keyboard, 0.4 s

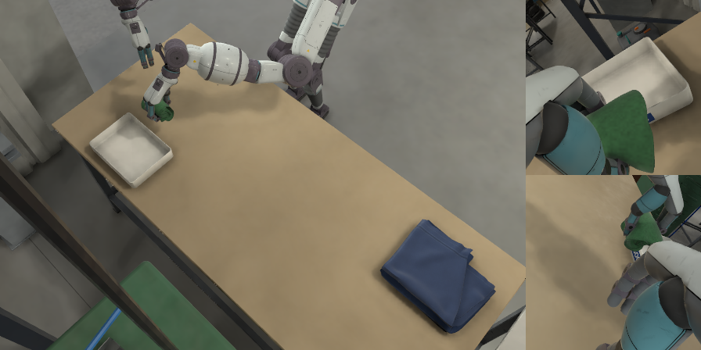R -495 1542 1399, 0 100 0, 28 0 -96, 50, tips 21 23 153, 30 93 154, 6 93 154. L -417 1561 1151, 1 100 1, 64 -1 77, 30, tips 22 -35 153, 30 -84 155, 6 -86 155. Base. Camera 1677, -2 88 48, 100 2 0

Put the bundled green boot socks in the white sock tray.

L> x2 B 18 0 0.0
